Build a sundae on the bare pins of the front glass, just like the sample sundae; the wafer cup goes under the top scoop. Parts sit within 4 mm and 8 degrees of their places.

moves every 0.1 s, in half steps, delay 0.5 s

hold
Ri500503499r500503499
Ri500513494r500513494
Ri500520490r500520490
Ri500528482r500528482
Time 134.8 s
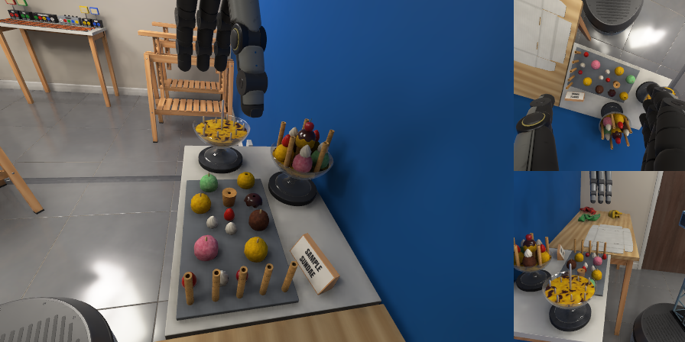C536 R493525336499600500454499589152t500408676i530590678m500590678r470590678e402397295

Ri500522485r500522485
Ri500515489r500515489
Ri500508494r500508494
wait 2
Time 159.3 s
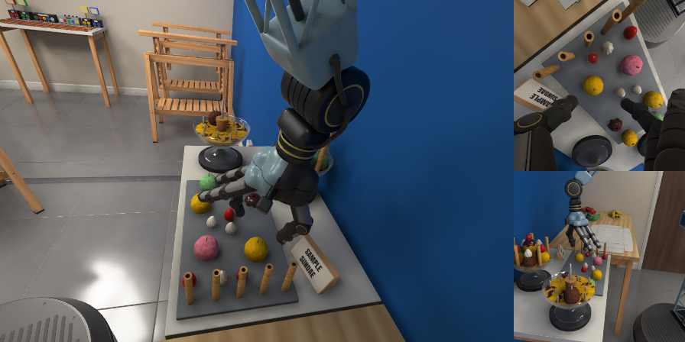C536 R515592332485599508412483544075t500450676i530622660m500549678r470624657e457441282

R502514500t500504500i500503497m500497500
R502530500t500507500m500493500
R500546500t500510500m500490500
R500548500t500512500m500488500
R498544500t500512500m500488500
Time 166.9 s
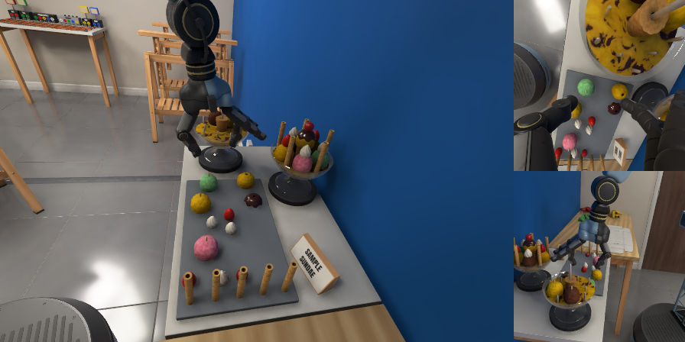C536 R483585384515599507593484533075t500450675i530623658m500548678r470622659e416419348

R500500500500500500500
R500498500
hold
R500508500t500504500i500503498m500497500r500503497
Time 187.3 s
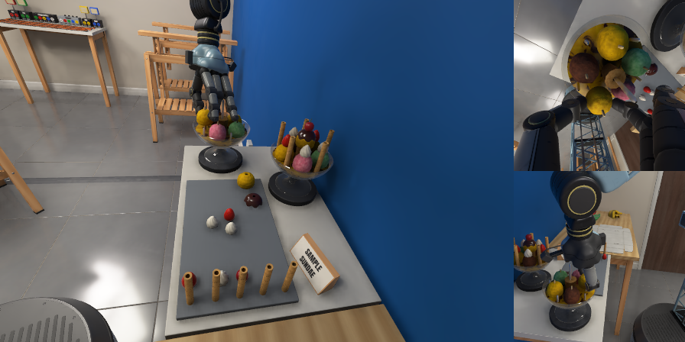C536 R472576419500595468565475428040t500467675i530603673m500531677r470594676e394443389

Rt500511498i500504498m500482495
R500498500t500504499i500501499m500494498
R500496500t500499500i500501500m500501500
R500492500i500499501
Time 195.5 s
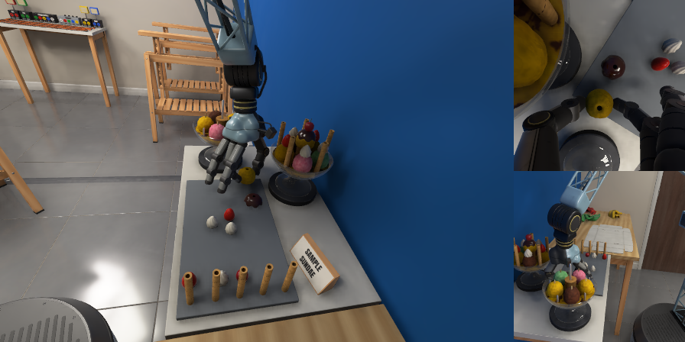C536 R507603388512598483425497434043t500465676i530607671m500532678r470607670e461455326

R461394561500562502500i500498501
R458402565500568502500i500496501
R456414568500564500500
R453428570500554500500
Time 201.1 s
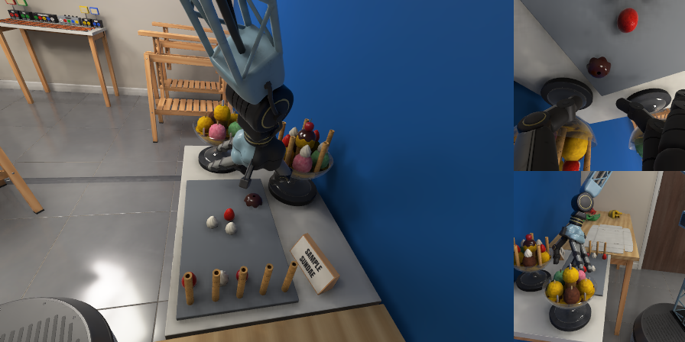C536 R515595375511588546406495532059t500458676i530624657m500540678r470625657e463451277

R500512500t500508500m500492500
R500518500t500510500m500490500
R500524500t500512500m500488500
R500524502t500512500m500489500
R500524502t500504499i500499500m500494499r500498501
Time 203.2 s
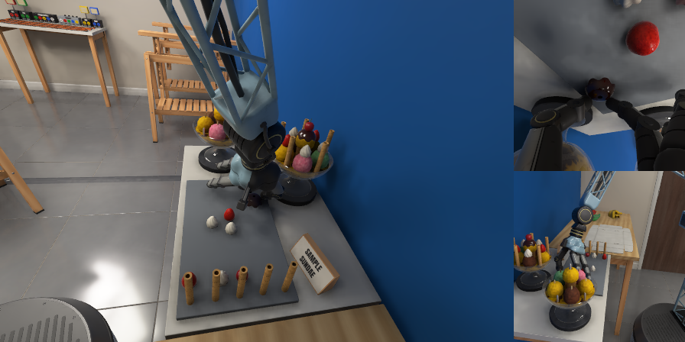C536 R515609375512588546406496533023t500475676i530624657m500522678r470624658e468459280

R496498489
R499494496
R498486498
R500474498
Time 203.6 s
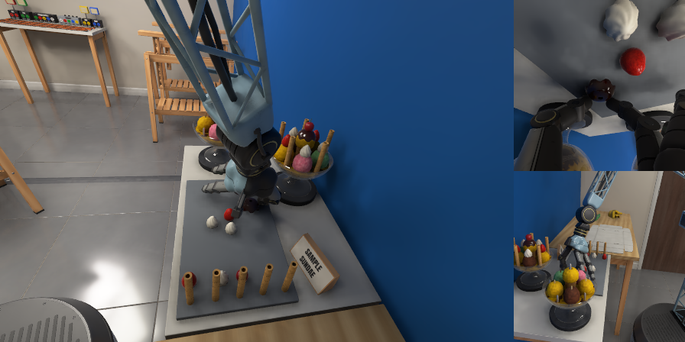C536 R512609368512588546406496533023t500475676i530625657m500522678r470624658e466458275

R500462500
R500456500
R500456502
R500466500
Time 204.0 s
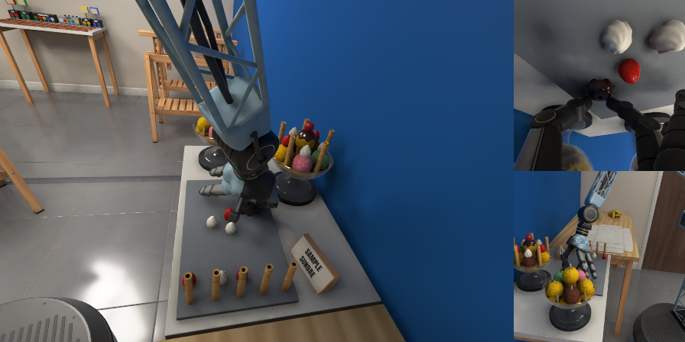C536 R511609366512588546406496533023t500475676i530625657m500522678r470624658e466457273

R500476500
R500488500
hold
R500500500
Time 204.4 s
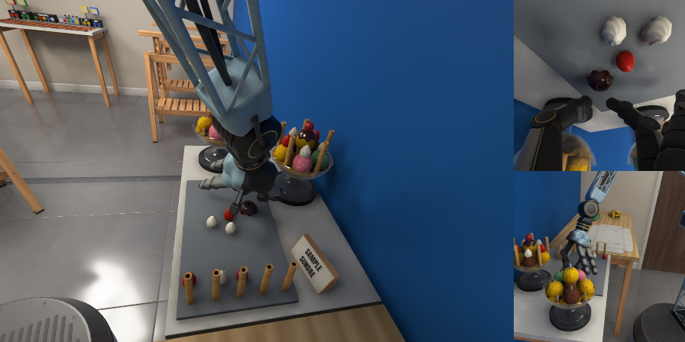C536 R511602366512588546406496533023t500475676i530625657m500522678r470624658e463452271

hold
hold
Rt500497502m500504502
Rt500481506m500520505
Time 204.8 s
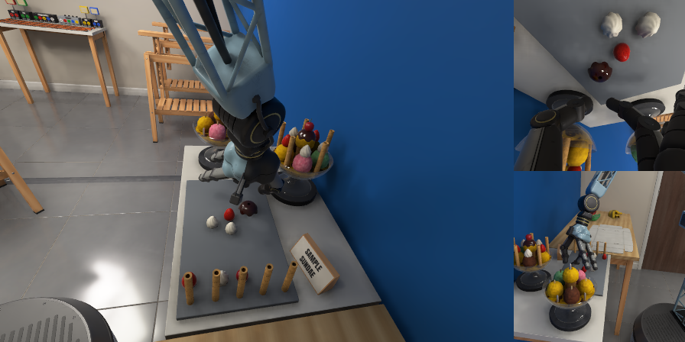C536 R511597366512588546406496533023t500475676i530625657m500522678r470624658e461449270

Rt500456507m500541506
Rt500442501m500558500
Rt500450496m500546496
Rt500467493m500532494
Rt500483494
Rt500491497m500507498
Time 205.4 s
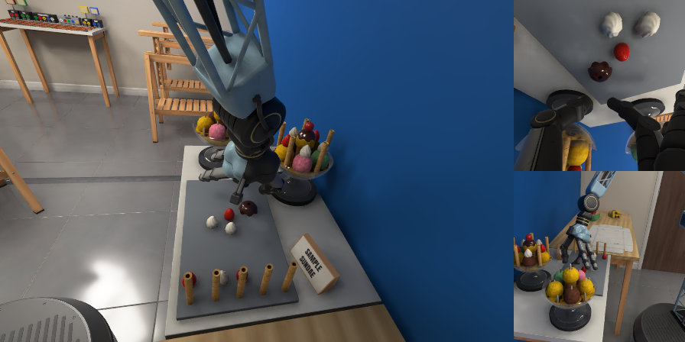C536 R511597366512588546406496533027t500474677i530625657m500524679r470624658e461449270

Rt500495498
R498502500498502502500t500501499m500497499
R499504496494502501500t500506499m500494499
R499508496487502504500t500509499m500491499
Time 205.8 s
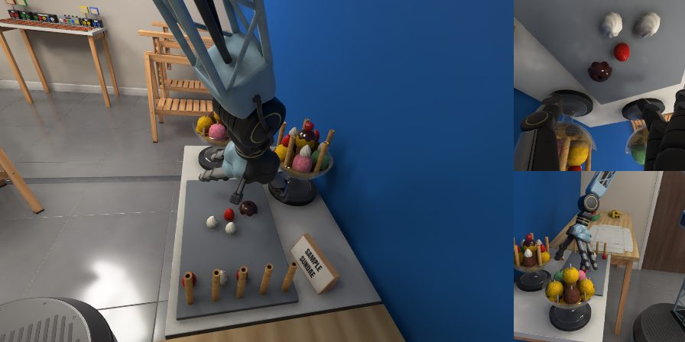C536 R511597366512588546406496533137t500420681i530625657m500580681r470624658e461449270

R499508496477502507500t500510499m500490500
R498508498471504508500t500510499m500490500
R500504500469504507500t500508500m500489500e485466613
R498506500469504507500t500507500m500489500
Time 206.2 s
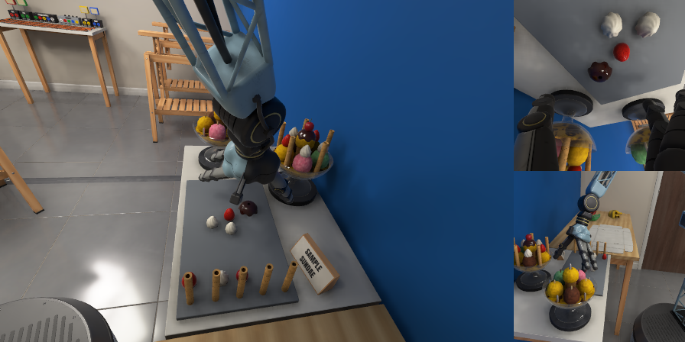C536 R511597366511588545406495533152t500408677i530625657m500589678r470624658e461449270

R500506498467502507500t500506500m500488500
R498508498467502507500t500507500m500488500
R498508498469504507500t500507500m500488500
R498508498475504506500t500508500m500489500
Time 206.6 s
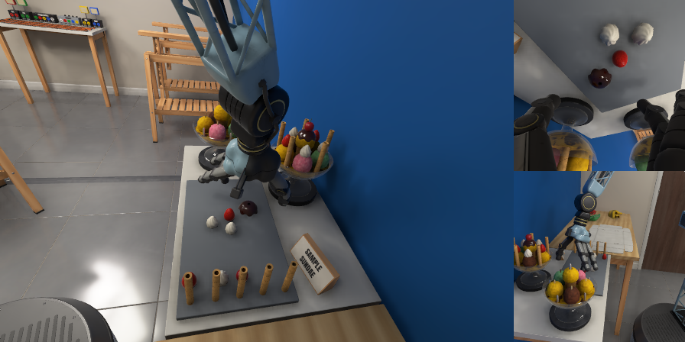C536 R511599365509594533406496535134t500420676i530625657m500577678r470624658e460445283

R499508496483502504500t500508500m500489500
R499506496492500503500t500509500m500488498
Rt500509500m500488493
Rt500509500m500488488
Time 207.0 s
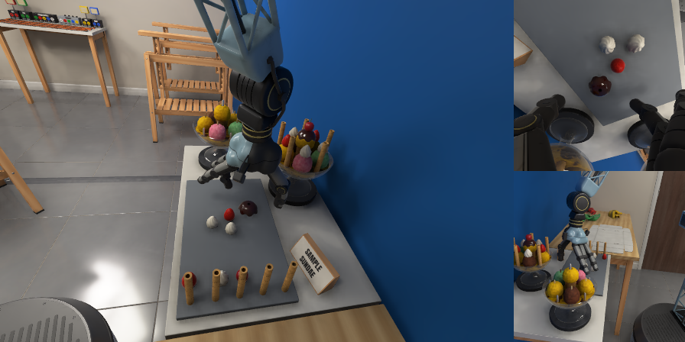C536 R510601364504599513407499537112t500428676i530625657m500564678r470624658e458442302

R500500500t500510500m500491488
Rt500509500m500496493
Rt500509498m500497494
Rt500510493m500498496
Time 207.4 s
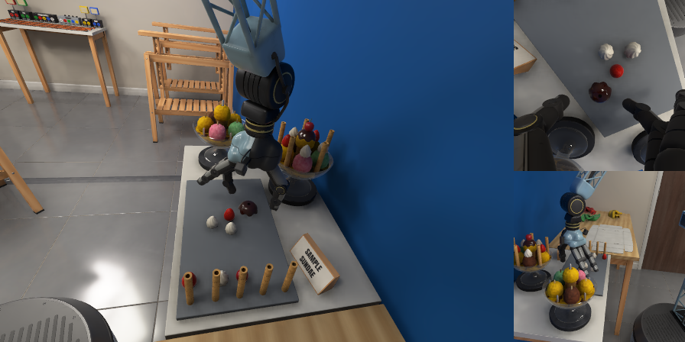C536 R510602363500600500408500539091t500436676i530625657m500550678r470624658e458443311

Rt500511488
Rt500511484
Rt500508495i500499501m500497499r500500499
Rt500497503i500501500m500501500r500501499
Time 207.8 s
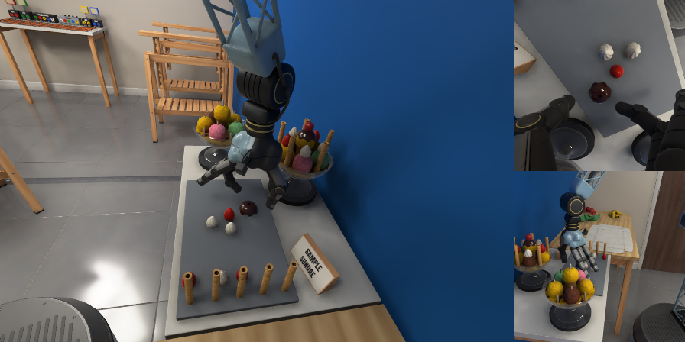C536 R510602363500600500408500538067t500446676i530625657m500537665r470624658e458443311

Rt500498500m500501500
R500506500t500501496m500501500
R498514500t500504498i500497502m500494498r500501499
R498520500t500500499i500500499m500501500r500502498
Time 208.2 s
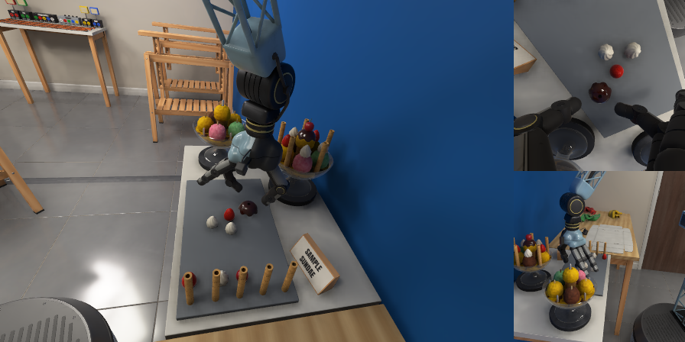C536 R510602363500600500408500538052t500459666i530625657m500535661r470624658e458443311

R498522498t500501498i500501499m500500501
R500522498t500500496i500503497m500503501r500504497
R500526500i500503497
R500528502i500505496r500502498
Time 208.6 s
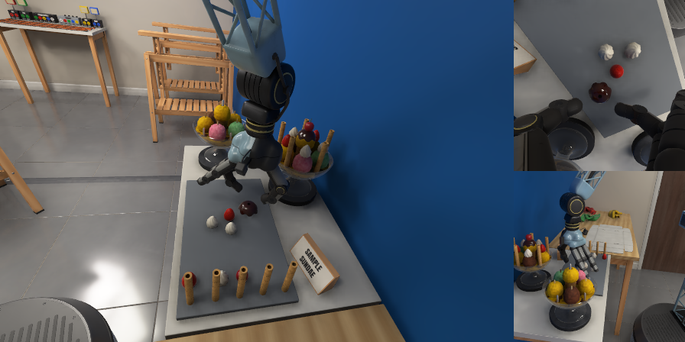C536 R510602363500600500408500538051t500461663i530625657m500535661r470623659e458443311

R498530502i500503497r500501499
R498524500
R498520500i500505496
R500516500i500505496
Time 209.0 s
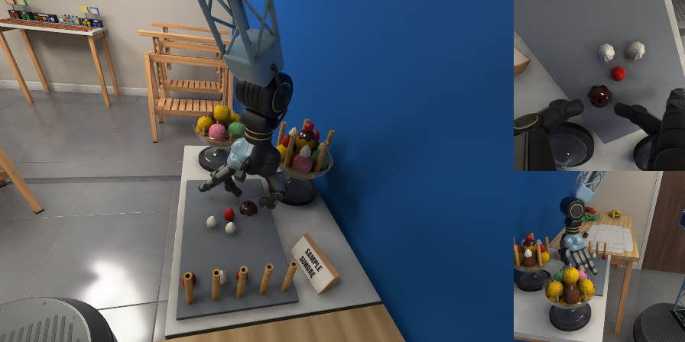C536 R510607362500600500408500539048t500463660i530621661m500534661r470622659e459446312

R500516500
R500512498
R500510498
R502510498
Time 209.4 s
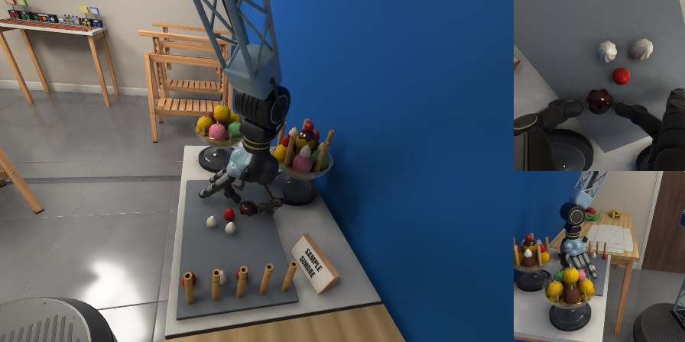C536 R510612363500600500408500539048t500463659i530620661m500535661r470625657e461450314

R500512498
R500512498t500500501
Rm500500502
Rm500501503
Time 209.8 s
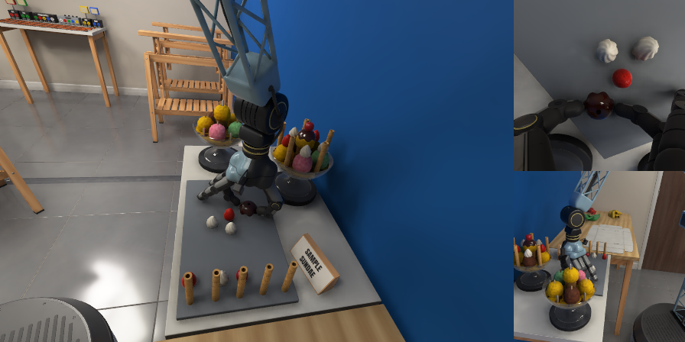C536 R509615363500600500408500538048t500463658i530624658m500535660r470625657e462452315

Rt500500502
Rm500501504
Rt500502501m500498502
Rt500505500m500494501
Rt500509500m500490501
Rt500511500m500487501
R502512498t500507500
Rt500503499m500496499r500499501
Rt500506497i500496503m500491497r500493506
Rt500509496i500493506m500487495
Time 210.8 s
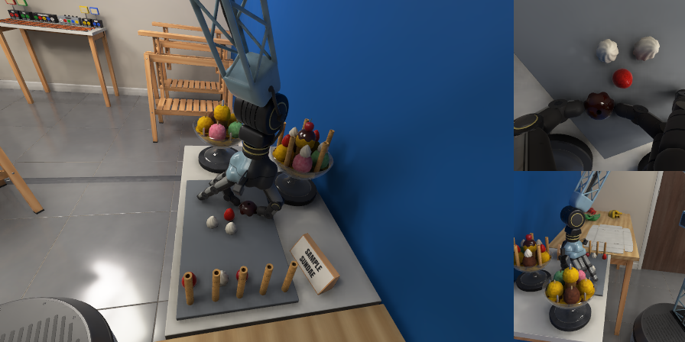C536 R510615363500600500408500538048t500463658i530624657m500535660r470625657e462452314

R500510498i500493506r500493506
R500500498t500508497i500492506r500492506
R500490498i500492506m500486496
R500480498i500492506r500492506
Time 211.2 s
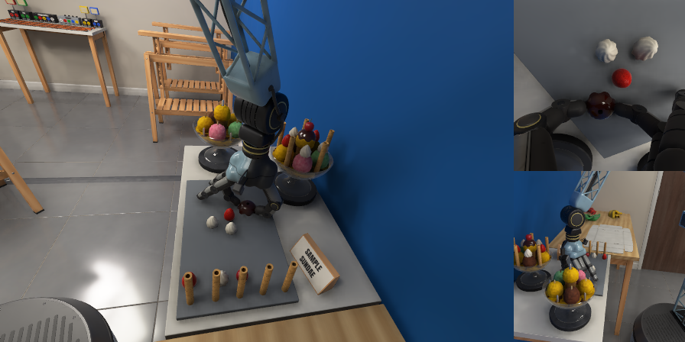C536 R509615363500600500408500538044t500467659i530624657m500534661r470625657e463452314

R502472500i500492506r500492506
R500470502i500492505r500492505
R500476502i500492505r500492505
R498486500i500492505r500492505
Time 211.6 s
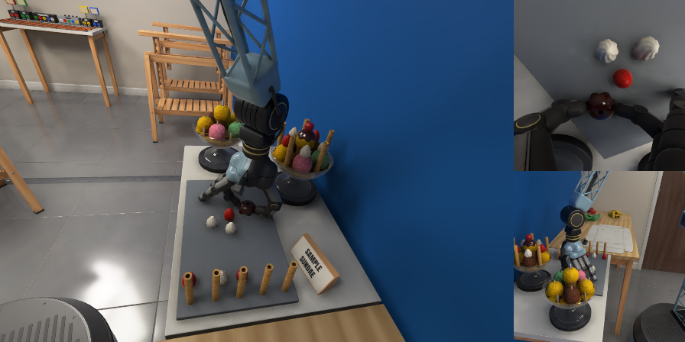C536 R510615363500600500408500538044t500467658i530620661m500535659r470620661e463452314

Ri500492505r500492505
hold
hold
R500486500
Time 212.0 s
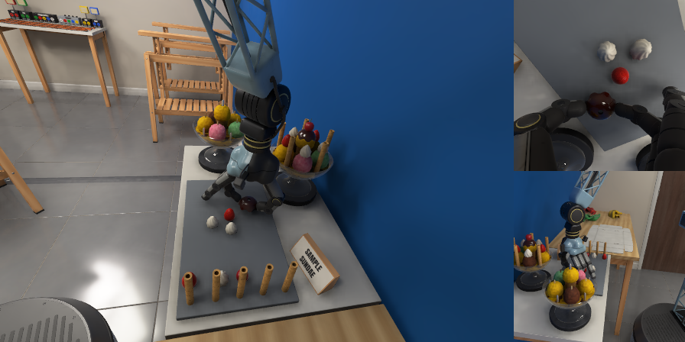C536 R510610363500600500408500539044t500467658i530610668m500534660r470610668e461448313

R500468502
R497438508
R494416515
R487392530
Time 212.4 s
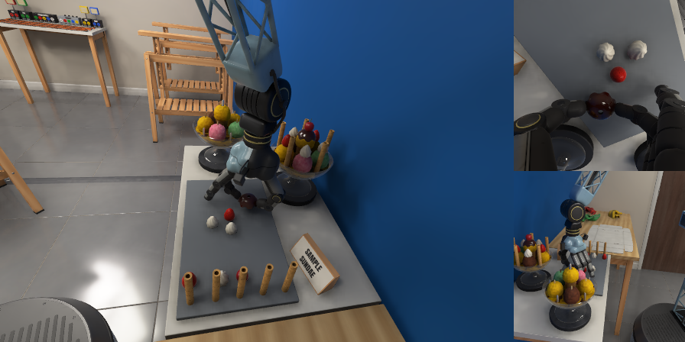C536 R510609363500600500408500538044t500467658i530601674m500534660r470601674e460447313

R479384549500498500500
R470386568
R464396582
R458408595498498502500
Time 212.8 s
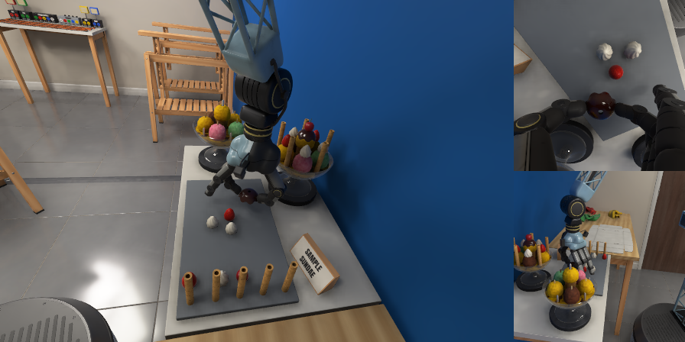C536 R509603363500600500408500538044t500467658i530599675m500534660r470599675e458443312

R455418602
R451430610500498500500
R451438612500498500500
R449450612
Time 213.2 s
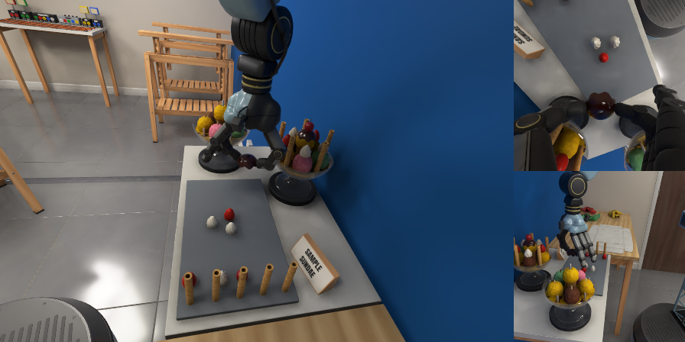C536 R505580372501600500407501538044t500467658i530599675m500534660r470599675e448431312

R451462610
R458480595502498500500
R467498574
R479514543
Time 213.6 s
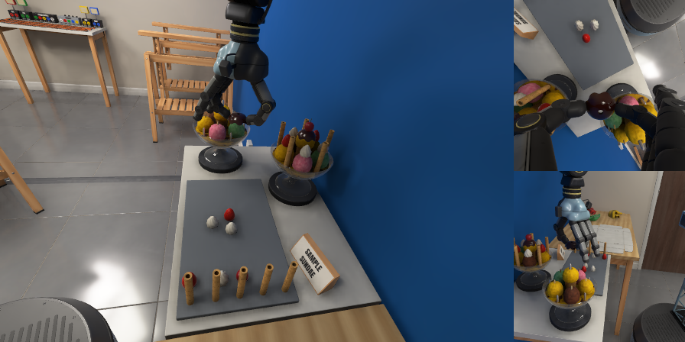C536 R497563392500600500407501537044t500467658i530599675m500534660r470599675e439424320

R491518521
R497512506
hold
hold
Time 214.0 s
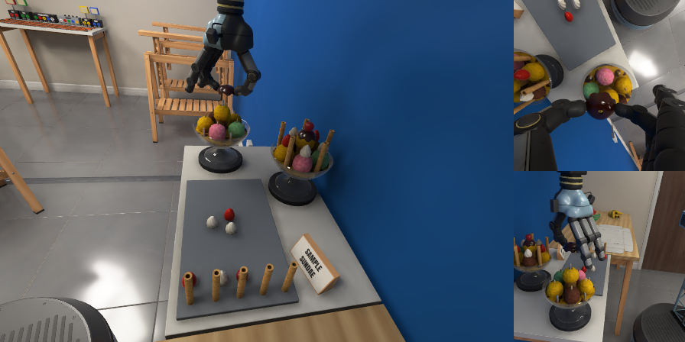C536 R487555414500600499407501536044t500467658i530599675m500534660r470599675e435424330

R500500500
hold
R502506500
R502518500
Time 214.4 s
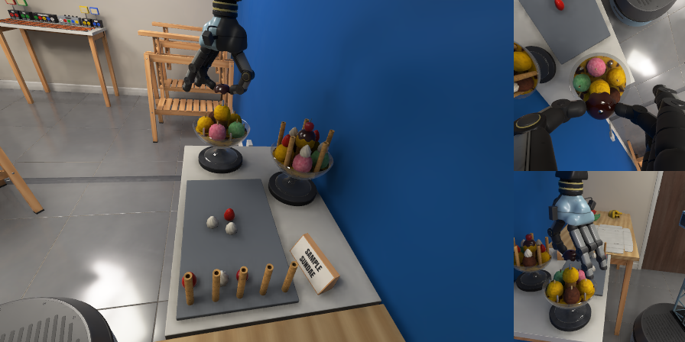C536 R484558420500600500406500535044t500467658i530599675m500534660r470599675e436427335

R504528501
R502534498
R502534498
R500534500
R500534500
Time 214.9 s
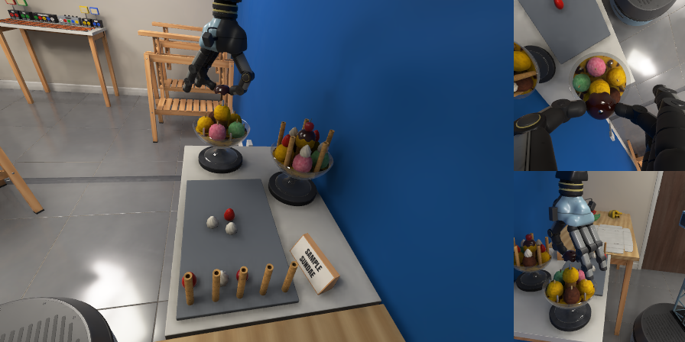C536 R484559420500600500406500535044t500467658i530599675m500534660r470599675e436427335

R498530500
R498518498
R500506500
hold
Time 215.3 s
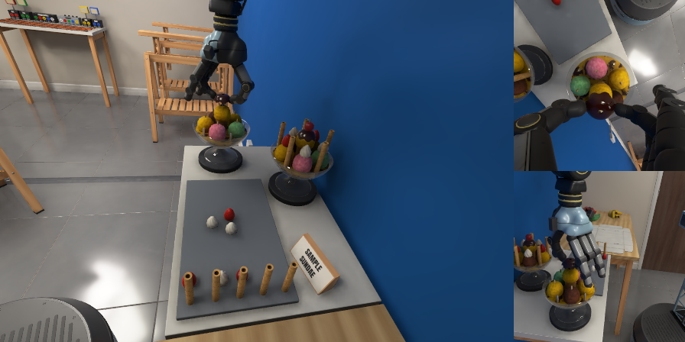C536 R485565420500600500406500535044t500467658i530599675m500534660r470599675e438430336

R500500500
hold
Rt500506497m500489496
R500498500t500502499m500496499
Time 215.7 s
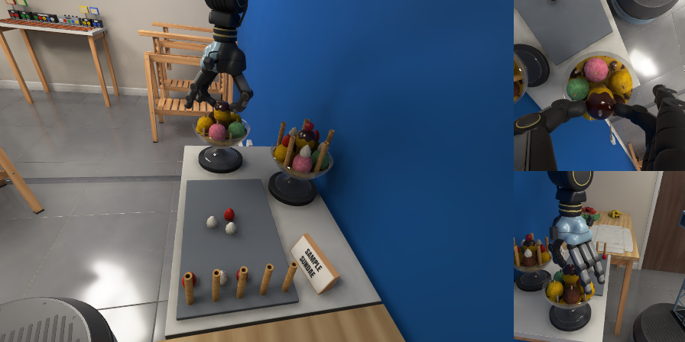C536 R485570420500600500406500535044t500467658i530599675m500534660r470599675e440432338

Rt500499500m500501500
R500496500m500501501
R500496500t500499500m500502502
R500494500t500497500i500505497m500502504r500505497
R500494500t500496501i500514491m500501502r500514491
R500484500i500515491m500499500r500515491
R500470500i500515490m500499498r500515490
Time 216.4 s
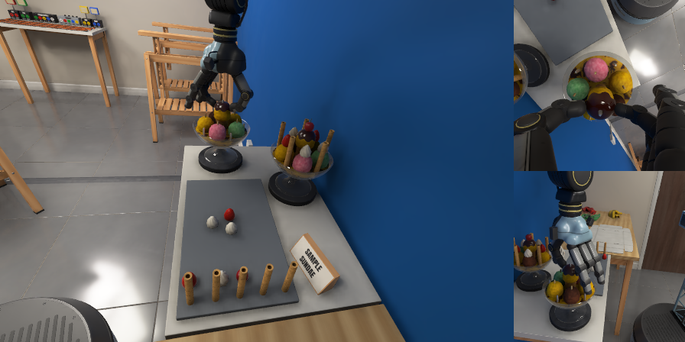C536 R485570420500600500406500535044t500467658i530599675m500534660r470599675e440432338

R500452500t500499500i500513490m500499498r500513490
R500442498
R500450498r500507494
R500466500i500505496
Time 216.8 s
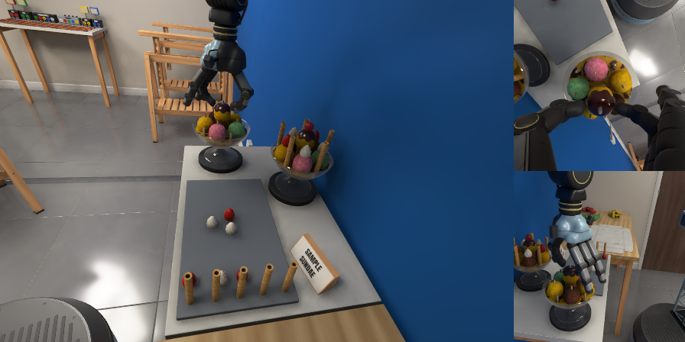C536 R485569420500600500406500535049t500464659i530607671m500537663r470607671e439432338

R500486500
Ri500505496
Ri500502498
hold
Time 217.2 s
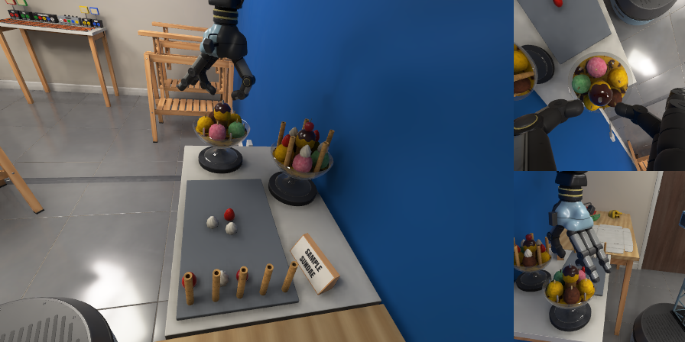C536 R485560420501600500406500535049t500463659i530620662m500535661r470621660e437428335

Ri500501499
Rt500498503i500503497m500502503
Rt500487511m500514511
Rt500468519m500534518
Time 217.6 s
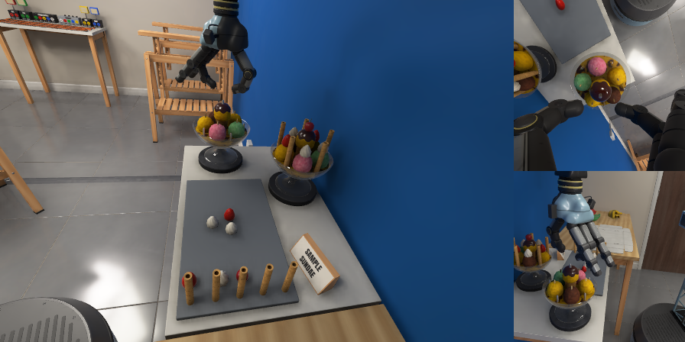C536 R485557420500600500406500535049t500463659i530625657m500535661r470625657e435426334

Rt500453515m500545514
Rt500460508m500539506
Rm500523500
Rt500487498m500510499
Rt500494498
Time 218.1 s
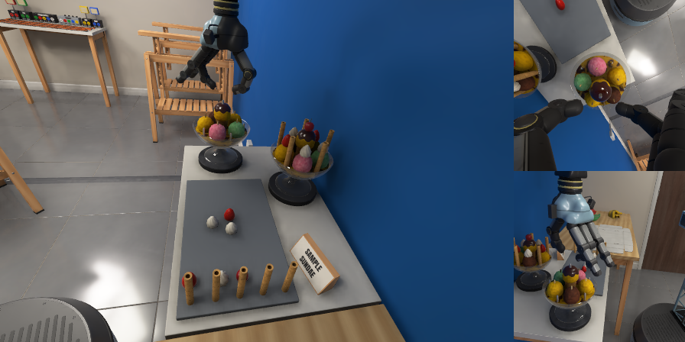C536 R485557420500600500406500535056t500460662i530623659m500539665r470625657e435426334

hold
R501502494t500502499i500502498m500496500
R502508486t500505500m500492500
R507518469t500509500m500490500
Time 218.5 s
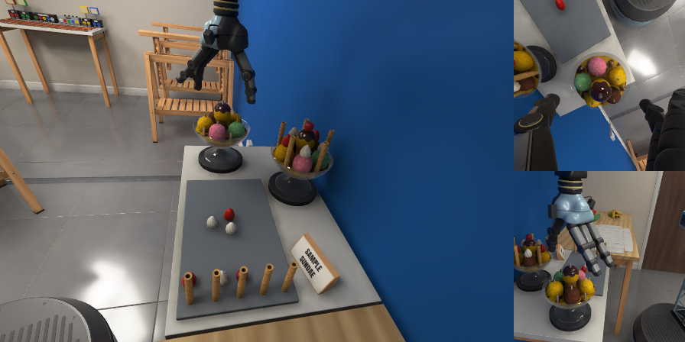C536 R485557420500600500406500535150t500414678i530623659m500587678r470625657e436426334

R510532447t500510500m500490500
R515546425500498500500t500510500m500490500
R517554410500496500500t500508499m500489499
R521560400500494502500t500507499m500489499
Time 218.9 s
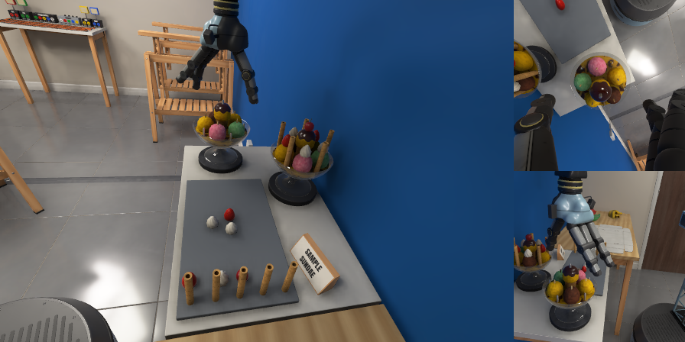C536 R485557420500600500406500535152t500409676i530623659m500590678r470625657e436426334

R521562396500494502500t500506500m500489500
R521564396500494502500t500507500m500490500
R519564396500494500500t500507500m500489500
R519562396500494500500t500508500m500489500
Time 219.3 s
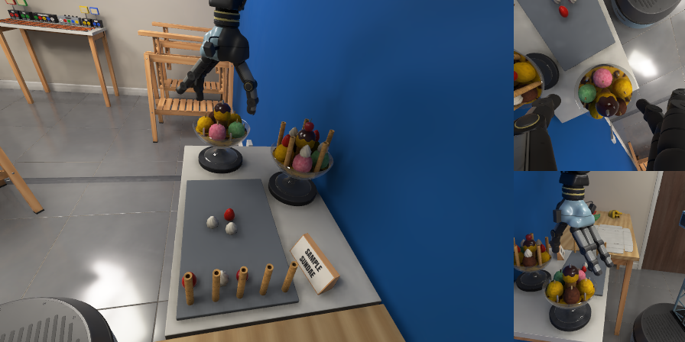C536 R487563410500600500406500535133t500420677i530622660m500576679r470625657e437426330

R519562398500494500500t500509499m500488500
R521560402500494502500t500509499m500488500
R518556408t500509500m500488500
R516548419500498500500t500509500m500488500
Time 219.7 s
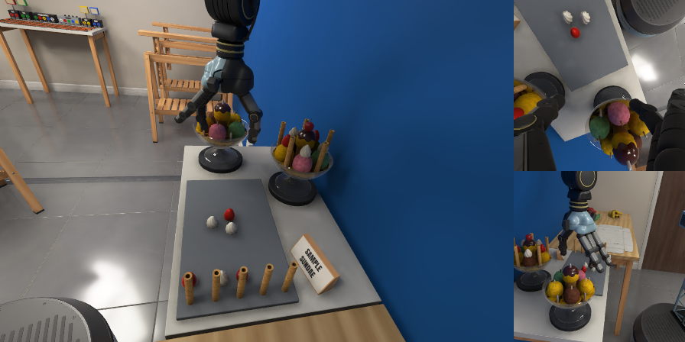C536 R491575390499600500405499531112t500427676i530622660m500563678r470624657e442427320

R512538435t500510500m500495500
R509528455t500510500m500495500
R506518471t500510500m500497500
R505510482t500510500
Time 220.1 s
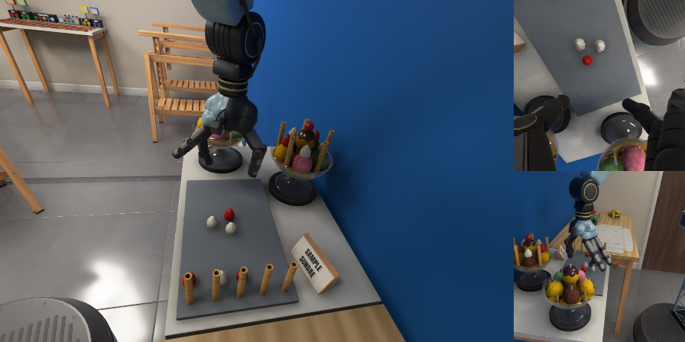C536 R495588369499600500404499526090t500436676i530622660m500550678r470624657e448431311

Rt500511500m500498500
Rt500501500m500496500
Rt500504499i500501499m500490498r500498502
Rt500502500i500503497m500499500r500500499
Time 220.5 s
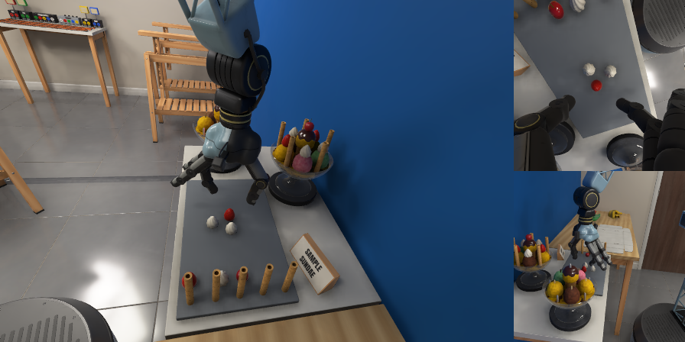C536 R497596356499600501403499526070t500446676i530622660m500540678r470624657e452434304

R500502500t500505500m500501500
R500512500500498500500m500500501
R500522500t500504500m500496500
R500532500t500505500
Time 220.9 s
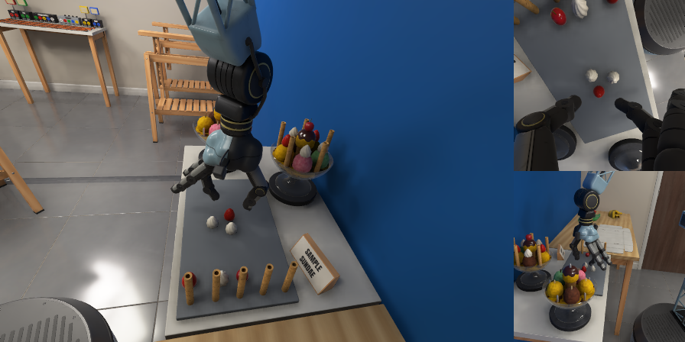C536 R498598353499600501403499526057t500456676i530622660m500537678r470624657e452434303

R500538498m500495500
R500540498t500505500m500496500
R500534498t500505500m500496500
R500526500t500505500m500496500
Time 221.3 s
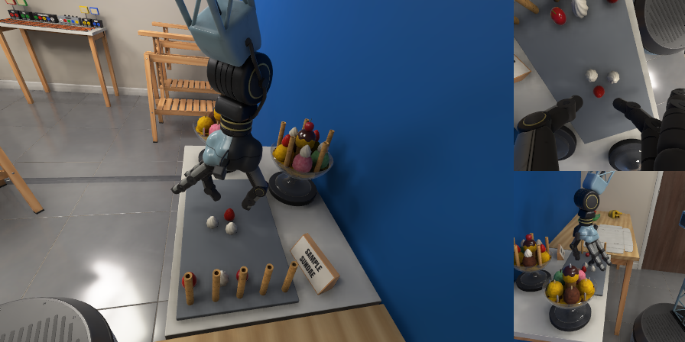C536 R498598354499600500403499526052t500459676i530621661m500535678r470621661e453435304

R498520500t500505500m500496500
R500512500t500504500m500496500
Rt500504500m500496500
Rt500504500m500496500
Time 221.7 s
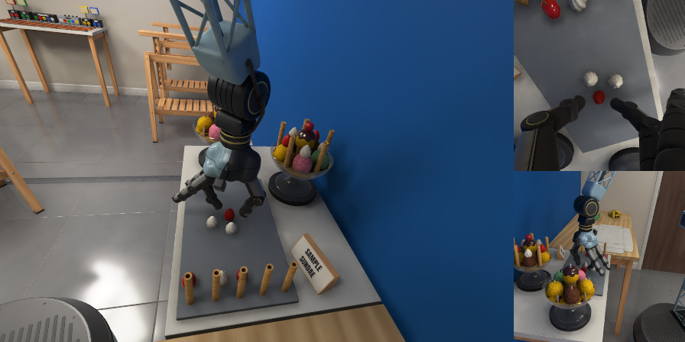C536 R498606353499600500403499525042t500464676i530621661m500529678r470619662e456440306

Rt500504500m500496500
Rt500504500m500496500
Rt500504500m500496500
Rt500501500m500497499r500505496
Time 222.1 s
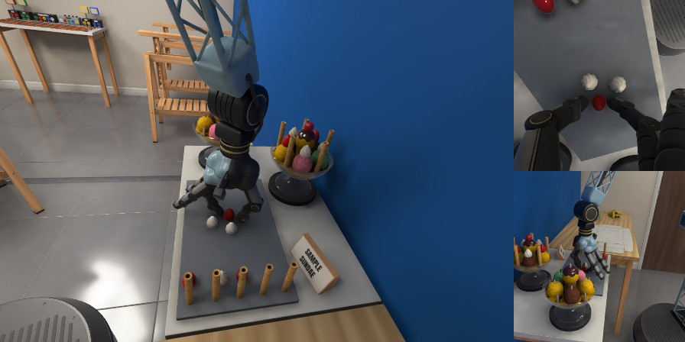C536 R498610353499600500403499525032t500469676i530621661m500524678r470619662e458442307

Rt500505499i500501499m500492497r500502498
Rt500508497i500497503m500486494r500498502
R500492500t500509497i500493505r500493505
R500480500t500510497i500492506m500486495r500492506
